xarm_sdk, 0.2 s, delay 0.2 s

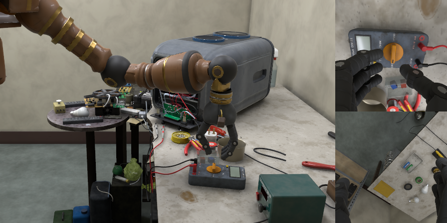R 666 11 556, 0 0 -100, 0 100 0, 126, tips 0 -75 145, 23 74 147, 0 74 147, -23 74 147. L 548 549 95, 0 0 -100, -85 -53 0, 25, tips 0 22 144, 23 -21 147, 0 -21 147, -23 -21 147. Camera 1082 -281 544, -62 71 -33, 75 66 3
right.set_servo_cartesian([666.2, 11.0, 555.6, -180.0, 0.0, -179.9])
right.set_gripper_position(850)
right.move_thumb(0.0, -75.3, 145.1)
right.move_index(23.0, 73.6, 146.7)
right.move_middle(0.0, 73.6, 146.7)
right.move_ring(-23.0, 73.6, 146.7)
left.set_servo_cartesian([547.6, 548.7, 95.4, 179.8, -0.1, -57.7])
left.set_gripper_position(171)
left.move_thumb(0.0, 22.5, 144.4)
left.move_index(23.0, -20.6, 146.6)
left.move_middle(0.0, -20.7, 146.6)
left.move_ring(-23.0, -20.7, 146.6)

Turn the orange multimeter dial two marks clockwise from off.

right.set_servo_cartesian([666.2, 11.1, 555.6, -180.0, 0.0, -179.9])
left.set_servo_cartesian([547.3, 540.4, 62.4, 180.1, -0.1, -56.6])
left.set_gripper_position(174)
left.move_thumb(0.0, 22.9, 144.5)
left.move_index(23.0, -20.7, 146.7)
left.move_middle(0.0, -20.7, 146.7)
left.move_ring(-23.0, -20.8, 146.7)
